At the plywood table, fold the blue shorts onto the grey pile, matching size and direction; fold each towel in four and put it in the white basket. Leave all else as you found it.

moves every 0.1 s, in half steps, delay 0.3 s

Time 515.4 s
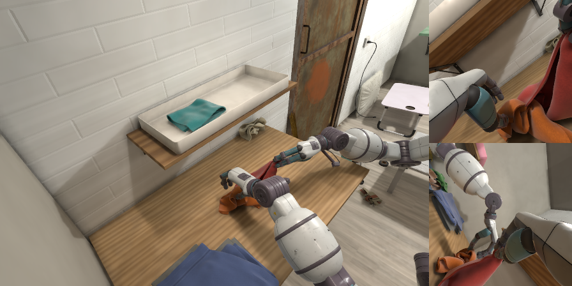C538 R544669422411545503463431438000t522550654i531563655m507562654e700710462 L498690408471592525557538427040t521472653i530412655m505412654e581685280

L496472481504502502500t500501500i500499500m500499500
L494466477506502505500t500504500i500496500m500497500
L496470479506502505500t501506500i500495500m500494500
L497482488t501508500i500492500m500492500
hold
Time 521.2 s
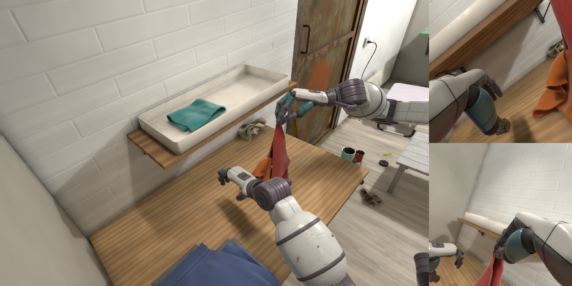C538 R547627438430571492431435532000t521550654i531563655m507562654e684668492 L497683404469591529555542428060t521482653i530402655m506401654e581684276

R501474508498514502500
R503474508498514502500
R503474508500516504500
R503474508500516504500
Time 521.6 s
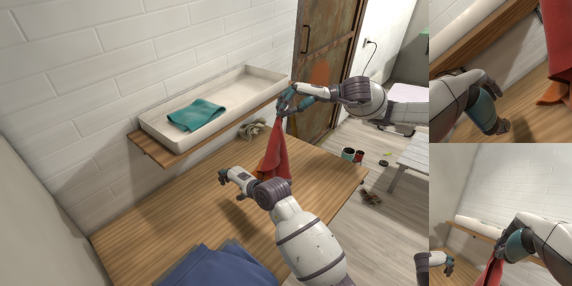C538 R547622440428569499436434539000t521550654i531562655m507562654e679668490 L497683404469591529555542428060t521482653i530402655m506401654e581684276

R501476508500514502500
R501478506498512502500
R502486504498508500500
R502494502500504500500
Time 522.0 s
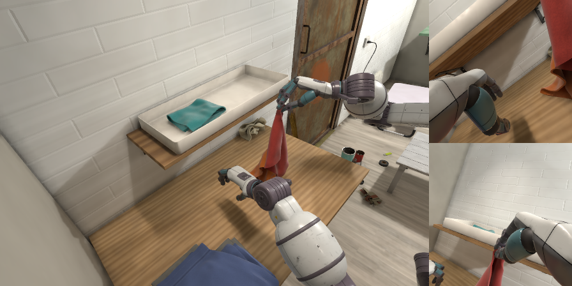C538 R548616442426568506442433546000t521550654i531562655m507562654e674668488 L497683404469591529555542428060t521482653i530402655m506401654e581684276

hold
R500500500
hold
hold
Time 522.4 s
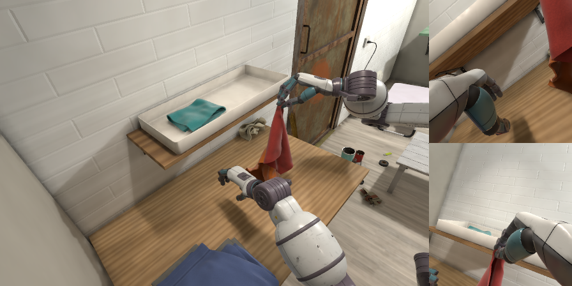C538 R548614443427567509444433549000t521550654i531562655m507562654e671667487 L497683404469591529555542428060t521482653i530402655m506401654e581684276

hold
hold
hold
hold
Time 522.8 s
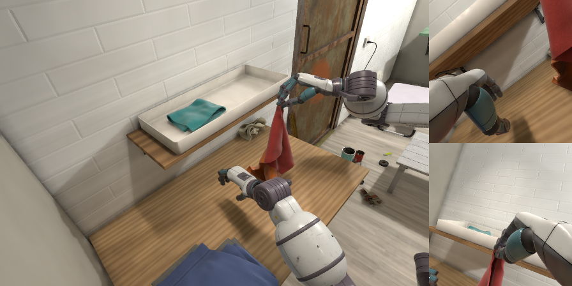C538 R548614443427567509445433549000t521550654i531562655m507562654e671667487 L497683404469591529555542428060t521482653i530402655m506401654e581684276

hold
hold
hold
hold
